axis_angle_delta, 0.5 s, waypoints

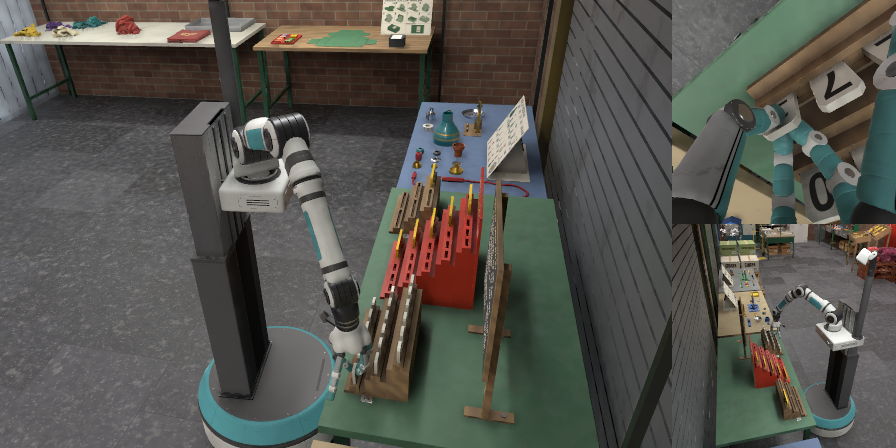R 424 -511 68, 10 -1 -99, 99 -9 10, 6, tips 0 -12 147, 111 -36 131, 7 8 147, -7 8 147, -112 -36 130. Base. Camera 569 -1501 1144, -15 83 -54, 99 15 -5

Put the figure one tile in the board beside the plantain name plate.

position: 0.0 0.0 2.1; gripper: 0.0; thumb: 0.0 1.5 -0.9; index: -0.9 0.3 0.8; middle: -0.8 -1.0 -0.8; ring: 0.8 -1.0 -0.8; little: 1.2 0.4 1.0
base: 0.0 0.0 0.0
